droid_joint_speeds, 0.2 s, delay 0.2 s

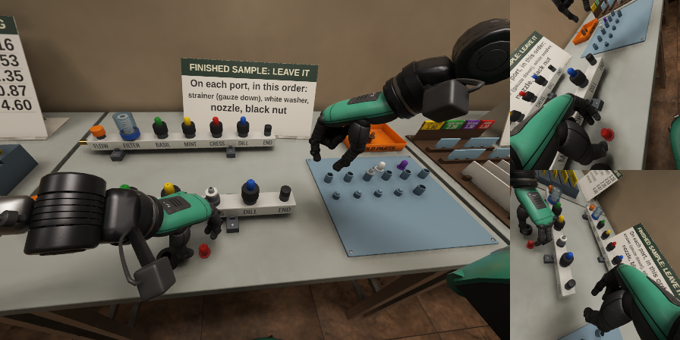R joints 69 104 -42 138 107 -60 4, 368 -259 172, 0 0 -100, 82 57 0, 13, tips 15 27 124, 15 66 126, 7 43 74, -10 40 66, -22 39 59. L joints 123 44 -119 137 66 -40 49, 345 -4 45, -2 -2 -100, -54 84 -1, 37, tips 15 -21 124, 24 -72 125, 6 -73 125, -10 -41 66, -21 -39 59. Torso joints 220. Base. Head -19 36. Camera 150 -29 408, 67 -26 -69, -32 -95 5

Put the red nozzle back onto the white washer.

[0.00, 0.00, 0.00, 0.00, 0.00, 0.00, 0.00, 0.86, 0.000, 0.000, 0.000, 0.000, 0.000, 0.000, 0.000, 0.000, 0.000, 0.000, 0.000, 0.000, 0.000, 0.000, 0.000, -0.12, -0.09, -0.02, -0.05, -0.19, -0.03, 0.11, 0.70, -0.001, -0.022, -0.002, 0.000, 0.015, -0.003, 0.000, 0.008, -0.003, 0.000, 0.000, -0.008, 0.000, 0.000, 0.000, 0.000, 0.000, 0.000, 0.00, 0.00, 0.00]
